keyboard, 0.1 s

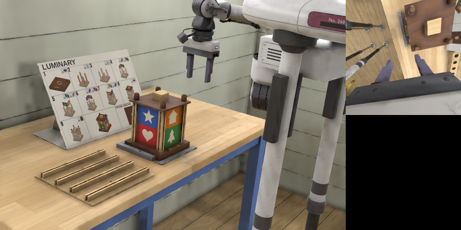R 112 399 1525, 0 100 1, -80 -1 60, 60. Base. Camera 1509, 2 33 94, 100 -7 0

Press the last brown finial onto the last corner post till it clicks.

esc
